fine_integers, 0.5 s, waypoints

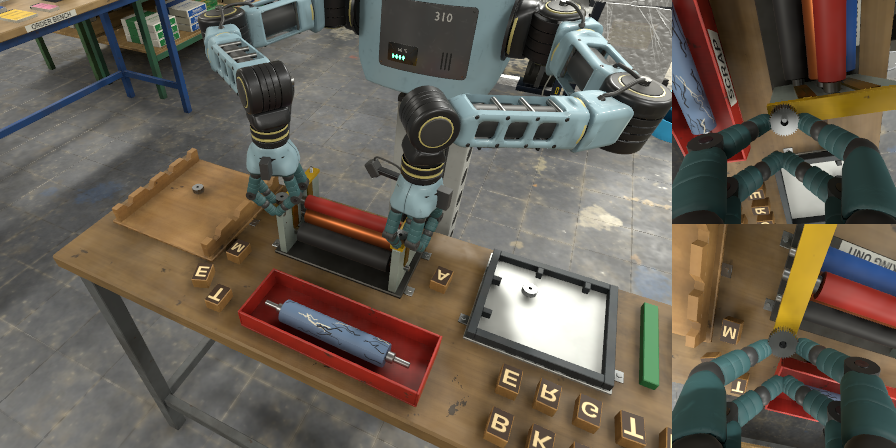R 531 -105 959, 0 0 -100, -33 94 0, 17, tips 18 -17 130, 19 16 130, -19 3 126, -19 -6 126. L 509 138 959, -1 0 -100, -99 15 1, 18, tips 20 17 130, 19 -17 131, -19 -6 127, -19 4 126. Base. Camera 1025 273 1469, -65 -35 -67, -46 89 -1
53097,-10505,95922,-5224,30949,58,1685,1762,-1681,13022,1857,1624,13045,-1857,346,12620,-1857,-613,12646,50926,13807,95866,20414,-23839,-141,1803,1978,1737,13047,1857,-1685,13053,-1857,-569,12662,-1857,402,12619,0,0,0

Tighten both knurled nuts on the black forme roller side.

52828,-10544,95960,-4753,31016,22,195,1785,-181,12371,1857,-559,11883,-1857,-1004,11721,-1857,837,11796,50991,13678,95875,20015,-24225,-67,231,1823,209,12392,1907,582,11885,-1857,833,11812,-1857,-951,11768,-4,-9,-6
